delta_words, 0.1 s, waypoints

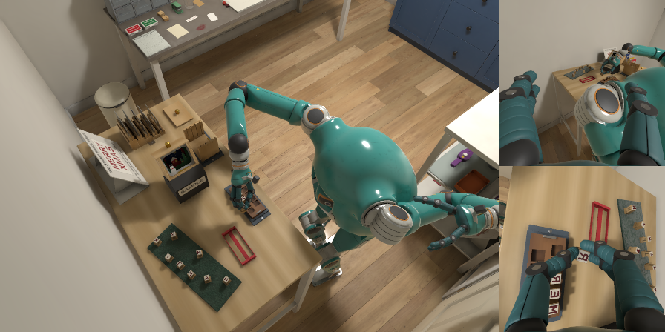R -57 1149 583, 6 79 -61, -65 -43 -62, 6, tips 0 -13 145, 12 6 144, -12 16 147. L 476 934 411, -100 9 -2, -2 2 100, 126, tips 0 75 145, 12 -74 147, -12 -74 147. Base. Camera 1245, -3 84 55, 100 3 0

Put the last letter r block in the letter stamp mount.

R right 9 down 3 away 29 tipnear 2 ccw 7 close 6t500506497i500500500m500491497 L near 1 tipaway 0 B500500500
